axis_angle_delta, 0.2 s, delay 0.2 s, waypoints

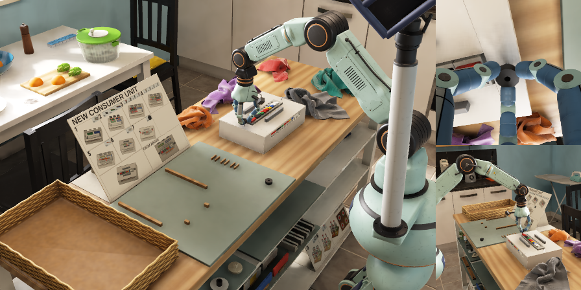R 575 -68 109, 1 0 -100, 72 70 0, 20, tips 0 -18 146, 15 8 146, -16 9 146. Base. Camera -331 1342 1074, 49 -68 -54, -81 -59 0

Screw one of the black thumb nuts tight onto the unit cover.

position: -0.1 0.2 -0.1; rotation: -0.44 0.13 0.89 0.4; gripper: 0.6; thumb: 0.0 0.7 -0.3; index: -1.0 -0.5 -0.5; middle: 1.1 -0.5 -0.5
base: 0.0 0.0 0.0
